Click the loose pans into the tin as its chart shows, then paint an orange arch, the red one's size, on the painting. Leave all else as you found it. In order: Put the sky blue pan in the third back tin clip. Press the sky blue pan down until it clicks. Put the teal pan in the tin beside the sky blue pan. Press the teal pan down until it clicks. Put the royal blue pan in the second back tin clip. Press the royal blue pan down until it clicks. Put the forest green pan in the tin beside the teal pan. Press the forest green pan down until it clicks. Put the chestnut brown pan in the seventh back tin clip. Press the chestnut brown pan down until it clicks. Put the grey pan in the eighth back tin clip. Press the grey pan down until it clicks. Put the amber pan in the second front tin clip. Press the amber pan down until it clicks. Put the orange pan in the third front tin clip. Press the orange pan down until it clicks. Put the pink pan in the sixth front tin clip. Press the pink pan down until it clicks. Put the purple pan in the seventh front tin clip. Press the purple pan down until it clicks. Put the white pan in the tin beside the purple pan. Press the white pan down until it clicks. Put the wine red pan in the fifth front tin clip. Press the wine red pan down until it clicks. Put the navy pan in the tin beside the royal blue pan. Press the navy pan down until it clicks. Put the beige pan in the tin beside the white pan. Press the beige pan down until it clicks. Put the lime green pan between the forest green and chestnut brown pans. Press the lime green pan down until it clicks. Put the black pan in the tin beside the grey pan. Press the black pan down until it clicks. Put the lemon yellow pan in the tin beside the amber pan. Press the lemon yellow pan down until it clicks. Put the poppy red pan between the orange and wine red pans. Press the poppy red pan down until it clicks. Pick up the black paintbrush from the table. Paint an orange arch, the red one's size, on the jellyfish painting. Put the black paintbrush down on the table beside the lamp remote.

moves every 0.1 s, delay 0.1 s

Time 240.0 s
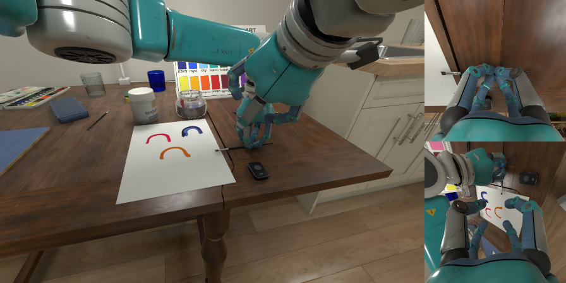C533 R516528318485574565443547433046t500471623i530500623m500530623r470500623e593471270 L523566349500600500550500587006t500508622i511500622m500489622r490500622e464497309 E520533

Lt500509501i507500501m500492501r492500501
Lt500508501i507500501m500493501r493500501
Lt500506501i506500501m500494502r494500502
Lt500501500i501500500m500499500r499500500
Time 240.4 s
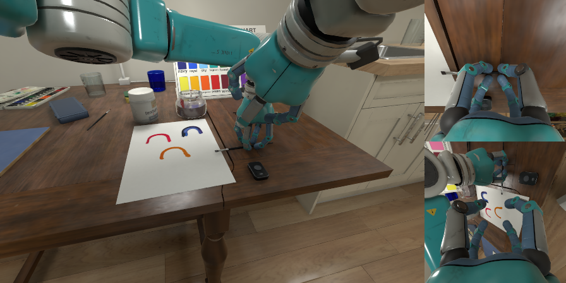C533 R516528318485574565443547433046t500471623i530500623m500530623r470500623e593471270 L523566349500600500550500587020t500516622i516500622m500483622r485500622e465497309 E520533

Lt500492497i490500496m500509496r509500496
Lt500486494i481500491m500517492r518500491
Lt500484492i477500487m500521488r522500487
Lt500490494i484500490m500515491r515500490
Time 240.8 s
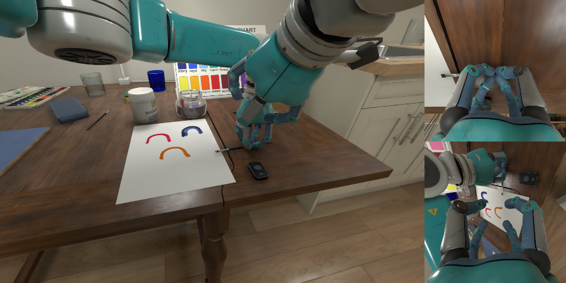C533 R516528317485574565443547433046t500471623i530500623m500530623r470500623e593471270 L523566349500600500550500587004t500508619i509500620m500490619r492500619e464497309 E520533

Lt500497499i492500496m500507497r507500496
Lt500498499i493500497m500506497r506500497
Lt500499499i494500497m500505497r505500497
L500498500t500499500i495500498m500504498r504500498
